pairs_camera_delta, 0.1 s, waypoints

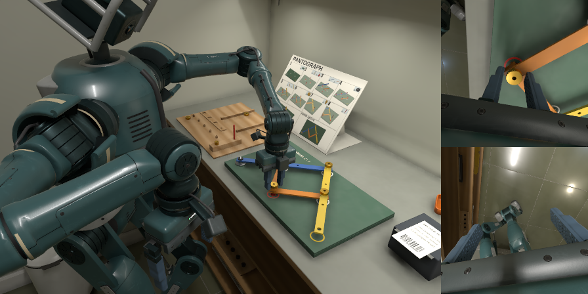R -60 188 554, 2 85 52, -58 44 -69, 110. L 164 112 992, 3 86 52, 91 -24 35, 33. Base. Camera 676, -3 -86 -52

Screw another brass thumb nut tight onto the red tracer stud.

R: position x=+0 y=+0 z=+0 | L: position x=+0 y=+1 z=+0 rotation rx=+0.0 ry=-0.1 rz=-0.1 grip=+2 | base forward=+0 left=+0 turn_left=+0.0
